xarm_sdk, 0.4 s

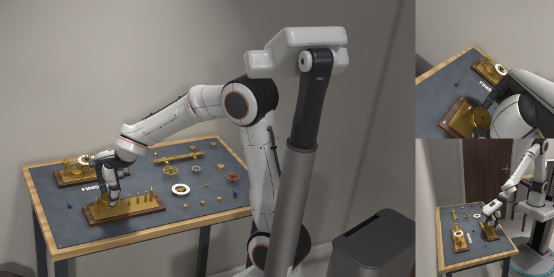R 652 90 71, 0 1 -100, 98 -19 0, 25, tips 21 34 177, 21 97 178, 9 64 89, -14 61 79, -31 59 72. Base. Camera -537 833 1067, 63 -60 -49, -66 -75 8
arm.set_servo_cartesian([652.0, 89.7, 70.9, -180.0, -0.4, 79.3])
arm.set_gripper_position(158)
arm.move_thumb(20.9, 33.5, 176.5)
arm.move_index(21.4, 96.8, 177.5)
arm.move_middle(8.9, 63.6, 88.9)
arm.move_ring(-14.0, 60.9, 79.5)
arm.move_little(-31.1, 59.1, 71.9)
base.move(0.0, 0.0, 0.0)

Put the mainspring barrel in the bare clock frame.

arm.set_servo_cartesian([652.2, 89.5, 61.4, -180.0, -0.5, 79.3])
arm.set_gripper_position(65)
arm.move_thumb(21.5, 44.8, 174.3)
arm.move_index(22.9, 85.2, 174.9)
arm.move_middle(8.9, 63.6, 88.8)
arm.move_ring(-14.2, 61.3, 79.2)
arm.move_little(-30.6, 59.1, 71.9)
base.move(-0.1, 0.1, 0.0)
